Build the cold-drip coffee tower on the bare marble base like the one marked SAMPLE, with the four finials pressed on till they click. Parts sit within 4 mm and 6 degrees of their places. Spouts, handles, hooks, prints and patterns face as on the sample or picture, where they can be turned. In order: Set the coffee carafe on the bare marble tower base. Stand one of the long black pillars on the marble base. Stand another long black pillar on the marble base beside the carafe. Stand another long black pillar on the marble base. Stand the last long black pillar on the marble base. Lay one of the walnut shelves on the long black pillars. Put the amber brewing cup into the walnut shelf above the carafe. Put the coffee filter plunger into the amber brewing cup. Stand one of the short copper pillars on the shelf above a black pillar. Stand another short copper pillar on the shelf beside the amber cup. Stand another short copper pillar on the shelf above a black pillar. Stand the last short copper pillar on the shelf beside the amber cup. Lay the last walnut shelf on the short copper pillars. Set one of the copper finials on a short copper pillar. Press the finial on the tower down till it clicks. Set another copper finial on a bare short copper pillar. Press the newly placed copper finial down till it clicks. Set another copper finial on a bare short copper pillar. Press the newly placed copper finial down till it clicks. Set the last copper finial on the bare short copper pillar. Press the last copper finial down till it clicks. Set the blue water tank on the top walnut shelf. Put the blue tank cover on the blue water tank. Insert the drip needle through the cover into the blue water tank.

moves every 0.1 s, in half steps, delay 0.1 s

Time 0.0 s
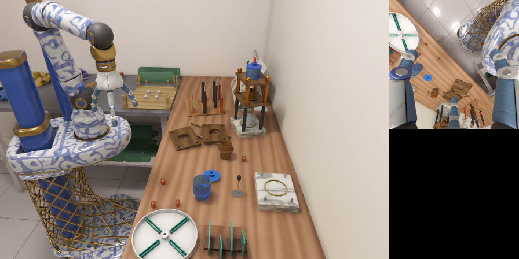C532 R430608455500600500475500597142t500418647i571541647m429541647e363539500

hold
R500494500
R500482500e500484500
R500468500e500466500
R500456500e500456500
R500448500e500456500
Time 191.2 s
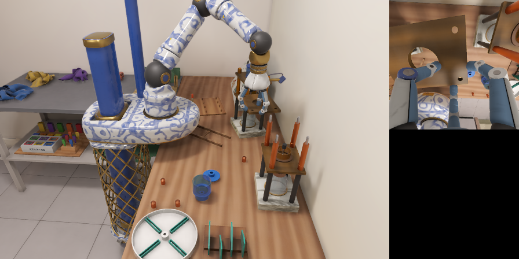C532 R557617483503600502445503417055t500463647i531517646m469516646e508535544

R499422427499510504500
R501432415499510504500e528504448
R499444411498510502500e533508442
R501460403498510502500e535512432
R499472399498508502500e536516425
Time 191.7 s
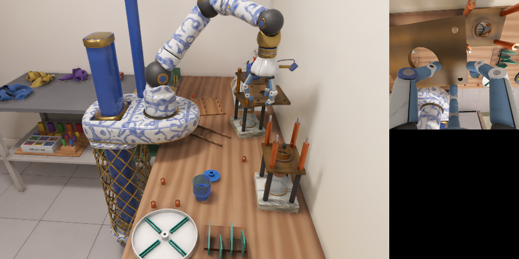C532 R557600457500600501437501423055t500463647i531517646m469516646e515535529

R501488403500506502500e536522425
R501500415500506500500
R499508439
R500508462
R500504484
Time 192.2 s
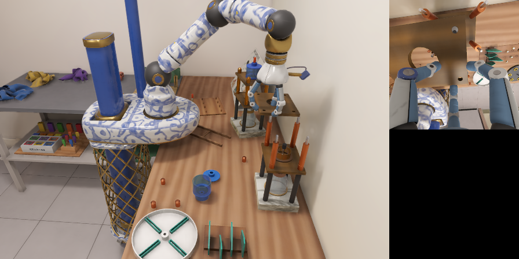C532 R557600440499600501434500425055t500463647i531517646m469516646e521540513

hold
hold
hold
hold
R505500491
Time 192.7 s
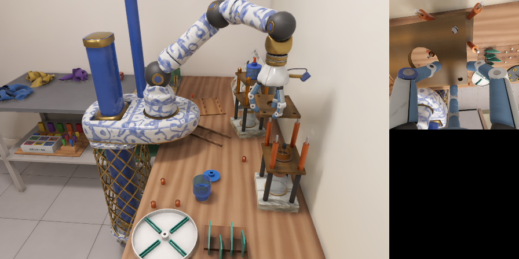C532 R557600440500600501434500425055t500463647i531517646m469516646e521540513

R511502479500502500500
R522504461500502498500
R530506448502502498500m518482492
R530516448502502498500
R527526456503502496500
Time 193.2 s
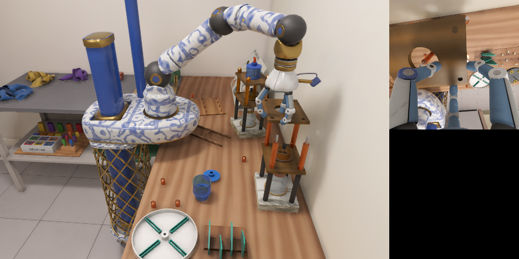C532 R563602429500600502433501426055t500463647i531517646m469516646e525547500

R516526476
R503524490i480481490
R500514500
hold
hold
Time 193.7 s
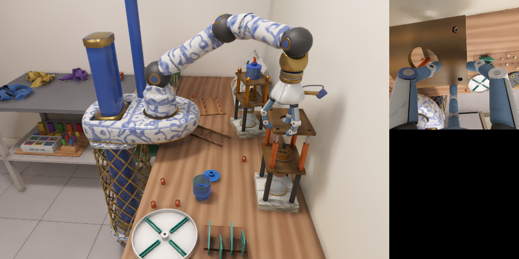C532 R565607426502600502432503426055t500463647i531517646m469516646e527549497

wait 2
R500504498
R501510496500500502500
R501514496
R500516498
R498516500e508510503
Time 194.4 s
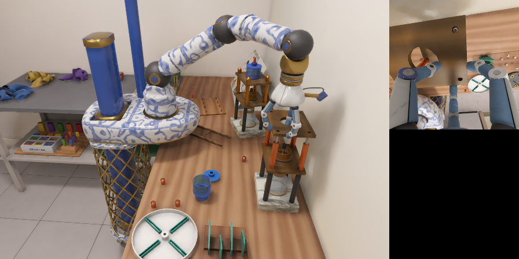C532 R565609426501600502432502426055t500463647i531517646m469516646e527551497

R500512500
R500506500
Ri481480491
hold
hold
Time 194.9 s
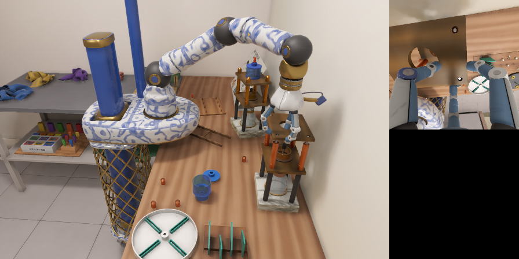C532 R565612426501600502432502426055t500463647i531516646m469516646e528552497

R500506500
R500512500
R500516500
R500516500
R500514500
R500512502
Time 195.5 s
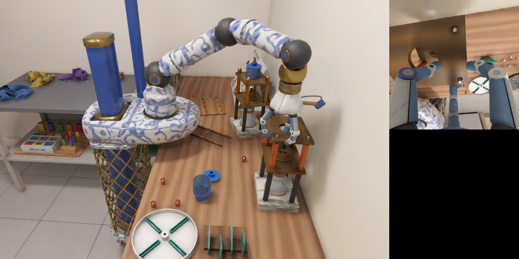C532 R565615425501600502432502426055t500463647i531516646m469516646e529553497

R500508502
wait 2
Rt500513497i490490497m509491497
R500504500t500501500i499500500m501500500
Rt500499500i501500500m499500500
Rt500499500i501500500m499500500
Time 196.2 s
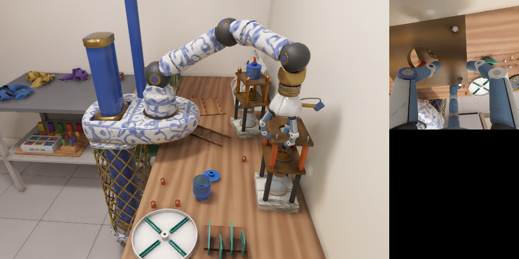C532 R565616426501600502432502426058t500461647i532517646m468517646e529553498

Rt500499500i502500500m498501500
Rt500498500i502501500m498501500
Rt500492500i508505500m492505500
Rm493505500
Rt500495500i505504500m494505500
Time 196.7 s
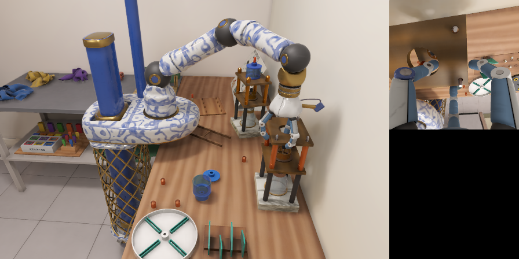C532 R565617426501600502432502426073t500454647i539521646m462521646e529553498

Rt500499500
hold
hold
R500486500
R498472502t500503499i497499500m503499500
R483460504t500509499i493496500m507496500
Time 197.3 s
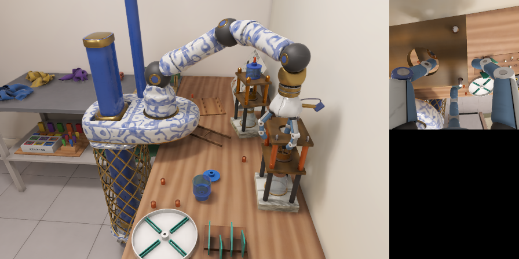C532 R565615426501600502432502426078t500453647i540523646m459523646e529552498

R464460509t500512500i490494500m510494500
R435476516500498500500t500512500i490494500m510494500
R410498523502494502500t500511500i490494500m510494500e477458545
R397518527501492504500t500511500i490494500m510494500e477462545
R397530525501492504500t500502499i496498499m503498499e474466538
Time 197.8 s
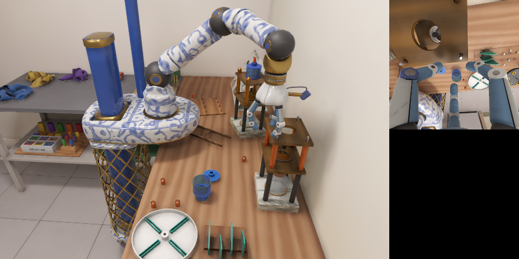C532 R549610430501600502435502424046t500470646i527516647m472516646e522542506

R397540527501490504500t500509497i488493495m512493496e473470530
R397544525501488506500t500502500i497499500m503499500
R401548525501488506500t500504500i495497499m505497499
R401550523501490506500t500510496i487493494m513493494
R403554524503488507500t500500501i500500501m500500501
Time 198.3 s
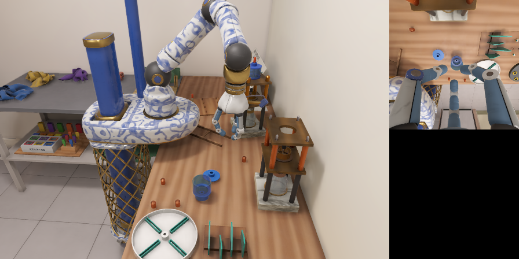C532 R520623437497600503443501418022t500480644i515509643m484509643e515534512

R403558524503488507500t500505499i493496498m507496498e487490494
R408558522501488506500t500493503i509505504m492505504e492494489
R410560523501488506500t500495502i507504503
R412564521501488506500
R412568521503488505500
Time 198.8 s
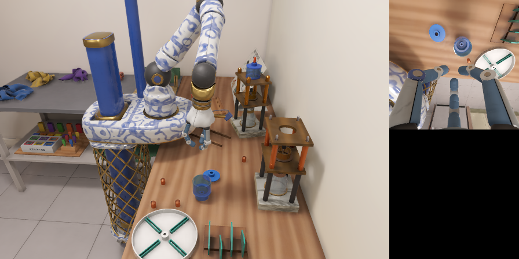C532 R495640444493600504453500412030t500476646i520511646m480512646e511531507

R414570521503488505500
R416572522501490504500
R422576520501490506500e497518429
R426580519501490504500e495526416
R437582517501492504500
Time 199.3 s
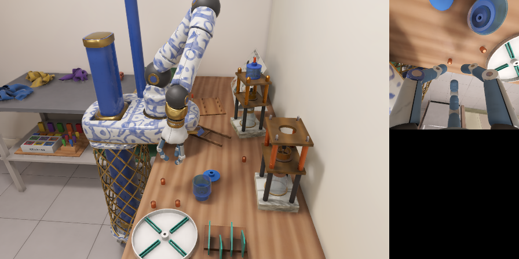C532 R475658449489599506462501408032t500476647i521512647m479512646e508534488

R448576512502494502500
R466556509502496502500
R481536505
R493516503500498500500
hold
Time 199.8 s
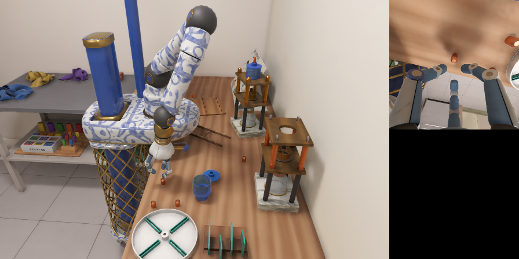C532 R465673452487599506466502406032t500476647i521512647m479512646e504540472

R500500500
hold
hold
R506510503
R509524505
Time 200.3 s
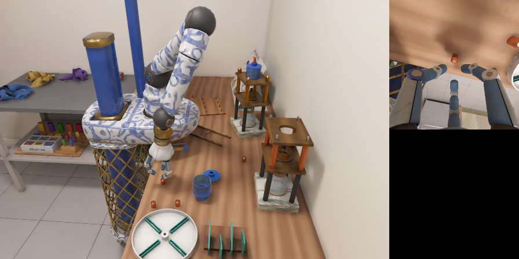C532 R465674452488599506466502406032t500476647i521512647m479512646e503540472

R507540505
R506548503
R502540502
R502526500
R500514500
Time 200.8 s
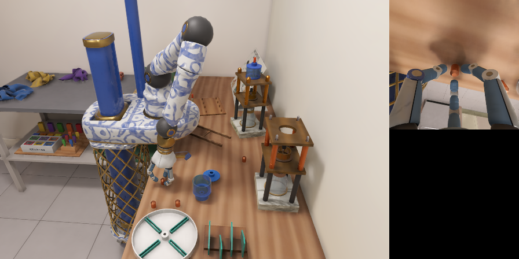C532 R467684453487599506466502406032t500476647i521512647m479512646e500546462

R500504500
hold
hold
Rt500505500i496498500m503498500
hold
Rt500505500i496497500m503498500
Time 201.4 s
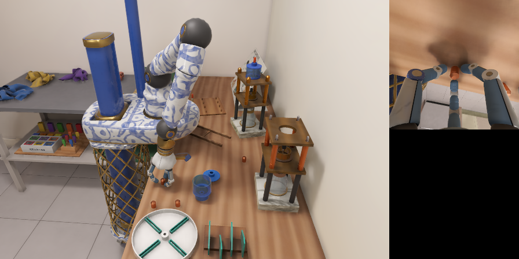C532 R467685453488599506466502406027t500479647i518511647m481511646e500547462

Rt500505500i496497500m504498500
Rt500505500i496497500m503498500
Rt500505500i495498500m504498500
Rt500505500i495498500m504498500
Rt500500499i500500499m504498500
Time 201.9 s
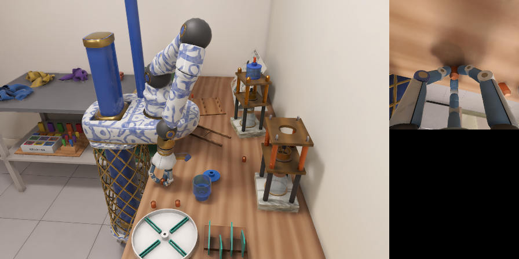C532 R467685453488599506466502406016t500485647i514508647m485509647e500547462

Rt500504498i495496497m504498498
Rt500510495i488492493m511494494
Rt500515492i481489488m516490489
Rt500515492i480488488m517490489
hold
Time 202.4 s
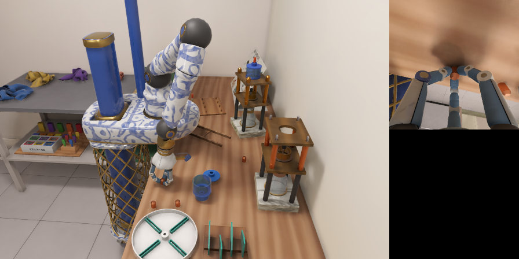C532 R467685453488599506466502406012t500487646i513508646m488507645e500547462

Ri480488488m516491491
hold
hold
R502486500
R508470499
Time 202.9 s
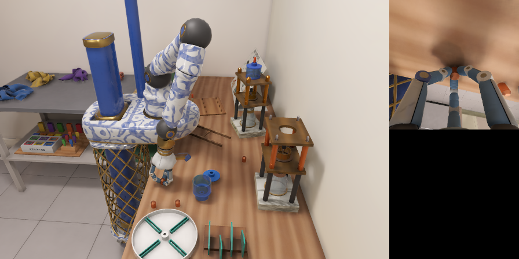C532 R467685453488599506466502406012t500487646i513508647m487507645e500546463

R525448494500494500500
R545432487500488500500
R561424485500478500500
R571420483500468500500
R571424483500464502500e523472601
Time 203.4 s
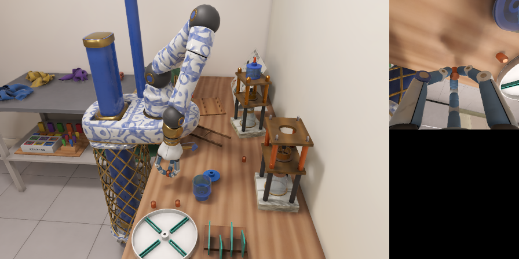C532 R477668450488599504478502402012t500487646i513508647m487507645e509536486

R569428482500462502500e513476587
R567434482500462500500e499478571
R566436482500460500500m516492491
R563442485500462500500
R561444485500462500500
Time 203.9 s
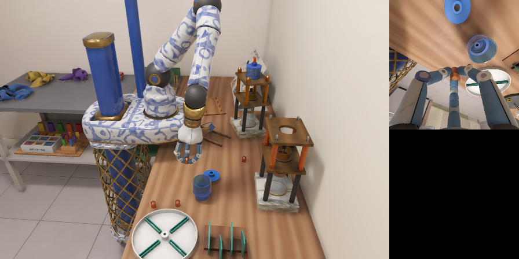C532 R495650445486599499513501401012t500487646i513508647m487507645e508530504

R559448485500462500500
R559448485500462500500
R557450486500462502500i481487487m516493491
R557452486502462502500
R557454484502462500500
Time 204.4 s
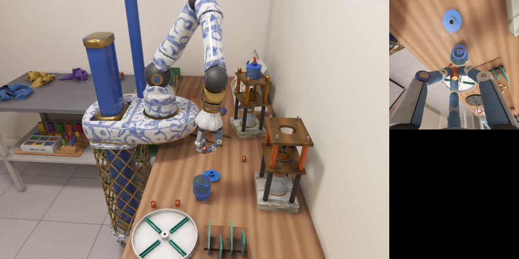C532 R510636441487599494547501412012t500487646i513507647m488508645e505527510

R557454484500462500500
R555454486500462500500
R555456486500462500500
R557456484500462500500
R555458486500462500500
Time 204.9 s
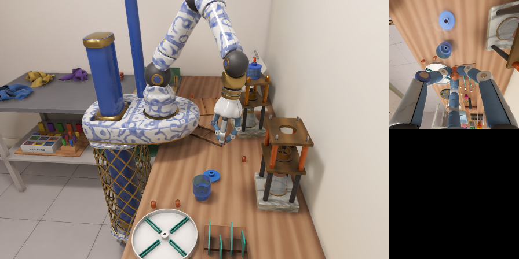C532 R525624437489599490575502433012t500487646i513507647m488508645e503526510

R557456486500462500500e507504495
R557458484500464498500e511506494
R559458485500462500500
R559460483500462500500
R561460483500462500500
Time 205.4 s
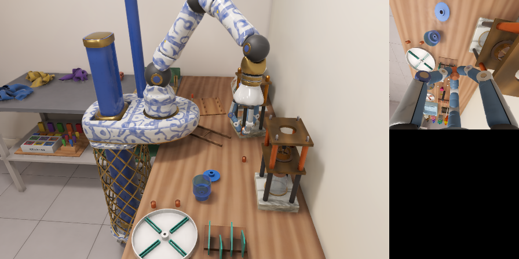C532 R541612433493599487593502463012t500487646i513507647m488508645e505527507

R563460483500462500500
R565462484500464500500
R569462482500462500500
R574464481500462500500
R580466480500462498500
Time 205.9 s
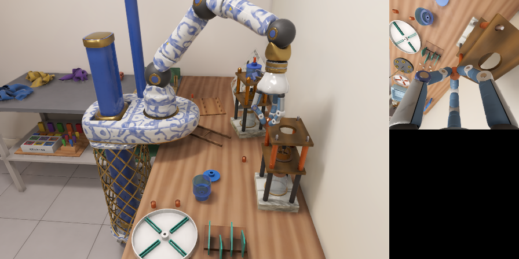C532 R559601428497599486600503498012t500487646i513507647m488508645e512533499

R586472477500462498500
R591482475500462500500
R586504477500466500500
R576524479500472498500
R551530486500480498500t501513493i480488487
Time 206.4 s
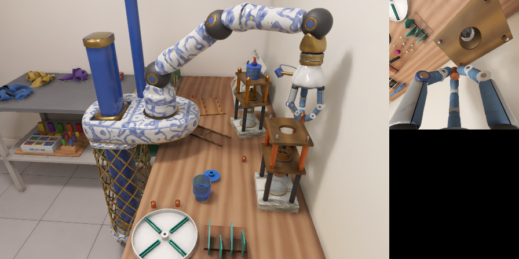C532 R584598422502599487594502533012t500487646i513507647m488508645e523552483

R528528492500488498500
R510516498
hold
hold
hold
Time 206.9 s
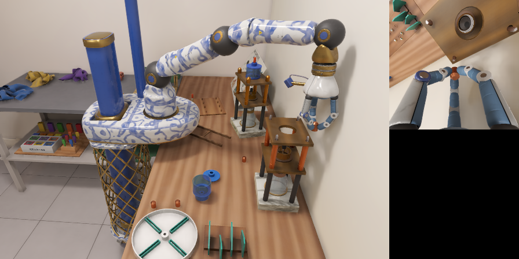C532 R587602421504599487593502538012t500487646i513507647m488508645e524556480

hold
R498504500504500501500t501513493m515492491
R494510499508500501500t501513493
R488516500514500502500t501513493
R486520502516500502500t501513493
R490522500512500502500t501513493i479488486
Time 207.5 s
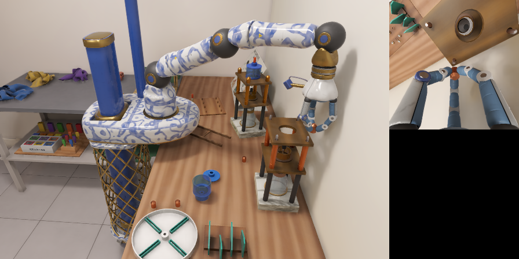C532 R585604421503600494593500538012t500487646i513507647m488507645e524559476

R494524499508500503500t501513493
R498522500t501513493
R500520500t501513493
R500520500t501513493
R500516500t501513493
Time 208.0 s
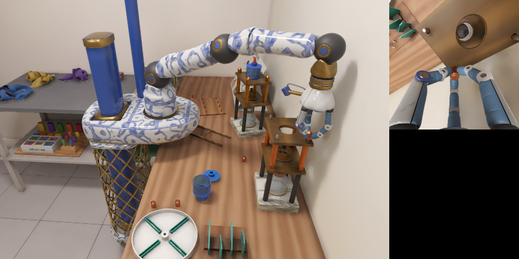C532 R584611421501600499593500538012t500487646i513507646m488507645e524561475

R498510500t501513493
Rt501513494m515493492
Rt501513494
Rt501513494
Rt501510495i484490490m511495494
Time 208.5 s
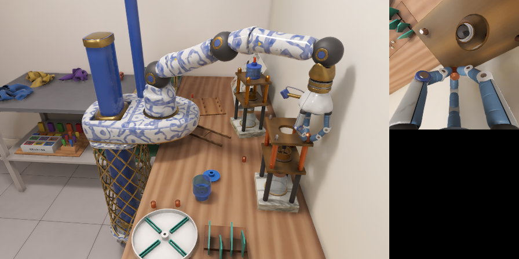C532 R584612421501600499592500538012t500487646i513507646m488507645e524560476

Rt500503498i494497497m504498498
Rt500499500i501500500m499500500
Rt500499500i501500500m499500500
Rt500498500i501501500m499501500
Rt500498500i501501500m498502500
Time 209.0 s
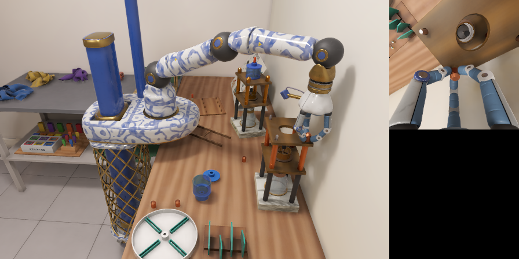C532 R584612421501600499593500538016t500485646i515509647m486508645e524560476

Rt500496500i503502500m497502500
Rt500497500
Rt500497500
Rt500498500m499501501
R500496500
R500488500496500497500
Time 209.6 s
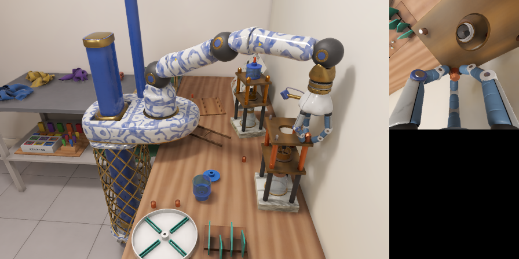C532 R584612421501600499592500538025t500480646i518511647m483510646e524560476

R500478502495500495500t500499500m499500500
R497472504495500495500
R497474504497500495500
R500484502
R500494500498500500500
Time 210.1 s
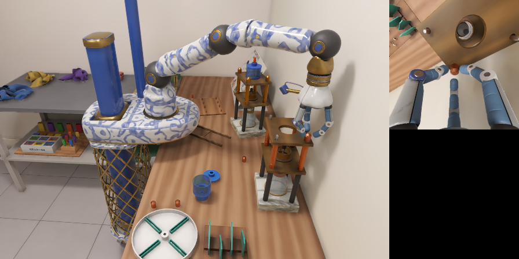C532 R584606421505600495592497538026t500479646i518511647m482510646e522554479

hold
Rt500502500i497498499m502499500
Rt500504500i495497499m507497500
Ri495497500m504498501
Rt500504500i496498500m504498500
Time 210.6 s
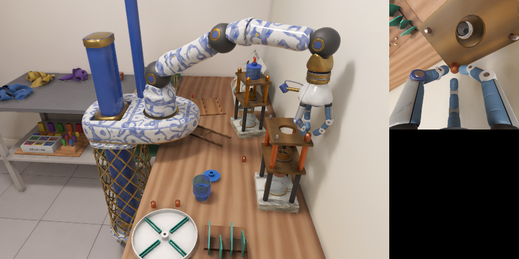C532 R584606421505600495592498538019t500482646i515509646m485509646e523554480

Rt500504500i496498500m504498500
Rt500504500
Rt500503499i495497498m505497498
Rt500514493i481489488m518489488
R500500500t500502499i497498498m503498498
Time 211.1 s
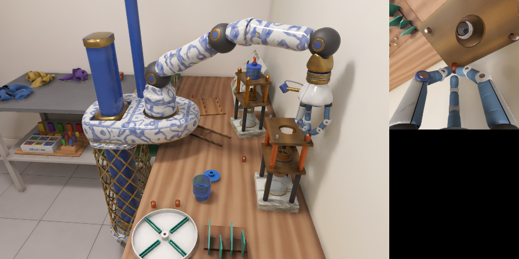C532 R584607421505600495592498538005t500488645i508505645m491505645e523554480

R500506500t500508496i489494493m512494493e505502507
R500514500t500497503i505503503m496503503
R500518500t500498501i501501501m499501501
R500526498t500499500m499501501
R502532498t500499501i506504504m495504504
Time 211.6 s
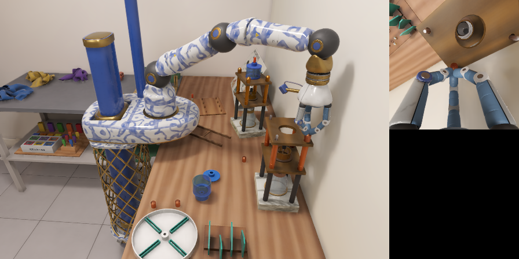C532 R584608421505600494592497538000t500489645i505502643m493502643e523554481

R502536498i508506505m494506505
R502536498t500504498i500501501m502502501
Rt500507496i497500499m505500499
R502536498t500504498i499501502m503501501
hold
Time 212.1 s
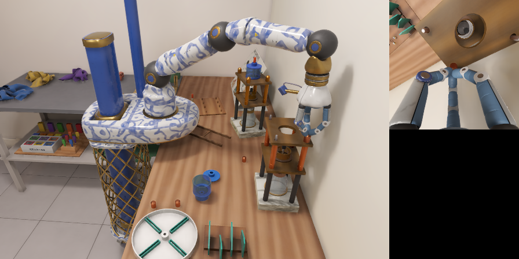C532 R584608421506600493592497538000t500489646i505501641m492501642e523553481

R502532498m503502502
R502522498t500502499i501503503m501503503
R500506500t500499500i505505504m498505504
R497480506t500497501i508506505m496506505
R489456517t500495501i509507504m493507504
R462444537500506500500t500490501i511507502m490507502
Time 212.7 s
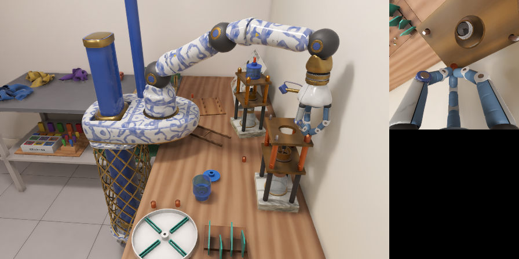C532 R584605422505600495592498538008t500487646i510505645m490506646e522551482

R435452555502512500500t500490500i510506501m490506500
R416476562502516500500m493504500
R408502561504518501500
R410526561504520501500e435434567
R416542562504524503500
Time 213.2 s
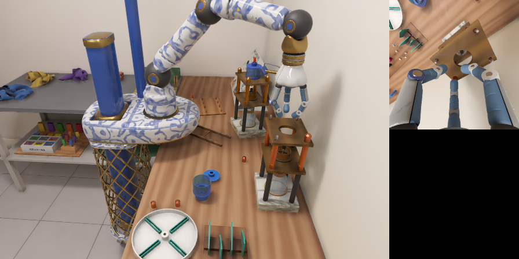C532 R565599437505600495596497527032t500476647i521512647m479512647e506529502

R428556564504524503500
R437566565504524503500
R452572565504526503500
R465578570504526503500
R479584570504526503500
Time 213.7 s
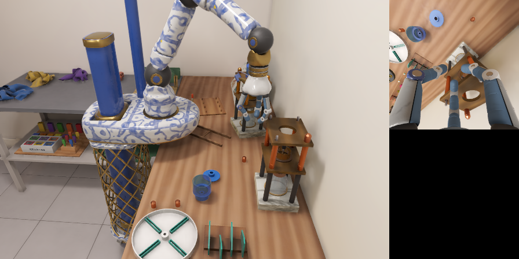C532 R547618457503600497600497502033t500476647i521512647m479512647e494521511

R489586571502526502500
R500588569502524502500
R506590568502522500500
R513592563502520500500e551528524
R517594561502518500500e561536524
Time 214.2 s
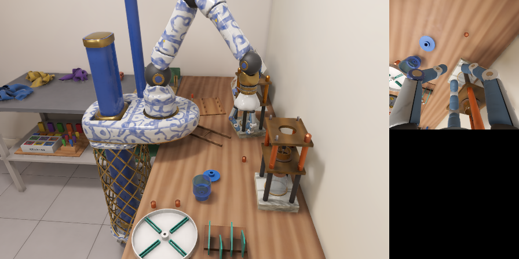C532 R546640473501600498598499481033t500476647i521512647m479512647e503525517

R520594554502514500500e562542516
R521596548502510500500e561548509
R518596539e561550501
R516586529e554548492
R512562516e538536488
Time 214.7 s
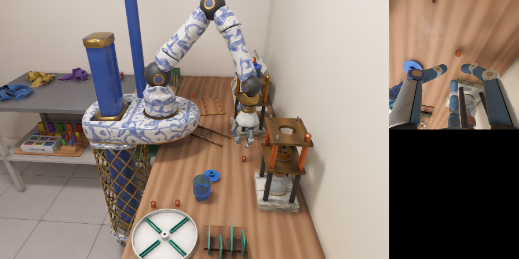C532 R551668487499600499596501472033t500476647i521512647m479512647e520538520

R507540507e522524489
R502520502e509510491
Re503502494
hold
hold
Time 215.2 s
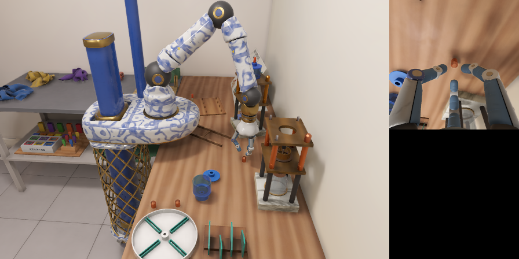C532 R552673488500600500596500472033t500476647i521512647m479512647e523541518

hold
R500512502
R498524502
R498538502
R500544502
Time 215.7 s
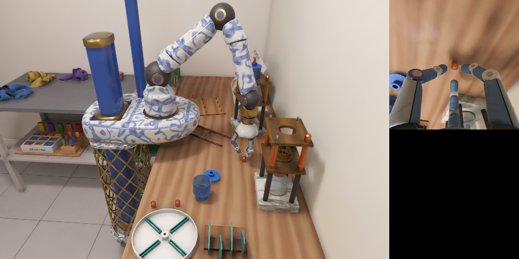C532 R552680489500600500596500472033t500476647i521512647m479512647e525544516

R500540500
R500526500
R500512500
R500504500
hold
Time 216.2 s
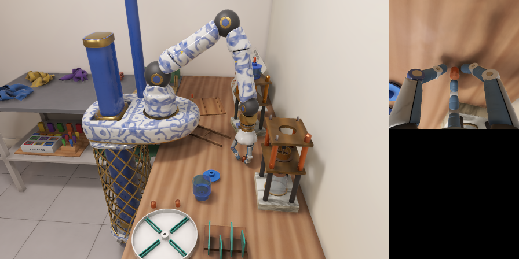C532 R552685489500600500596500472033t500476647i521512647m479512647e528549513

hold
Rt500505500i495497500m504497500
hold
Rt500505500i495497500m504497500
Rt500505500i495497500m505498500
Rt500505500i495497500m505498500
